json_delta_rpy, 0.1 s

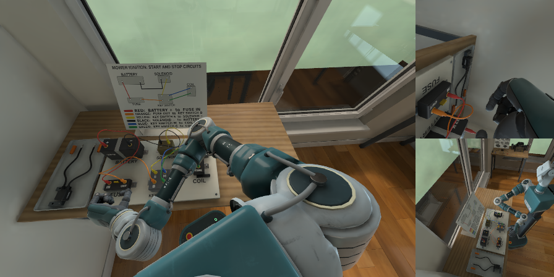R 343 189 163, 88 -12 -47, 14 99 2, 18, tips 17 24 106, 17 70 108, 7 44 74, -10 40 66, -22 40 59. Base. Head -29 57. Camera 114 -34 645, 47 -26 -84, -48 -88 0

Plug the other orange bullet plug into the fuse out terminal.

{"arm": {"position": {"x": -1.2, "y": -0.8, "z": 1.9}, "rotation": {"roll": -0.1, "pitch": 0.1, "yaw": -0.3}}}
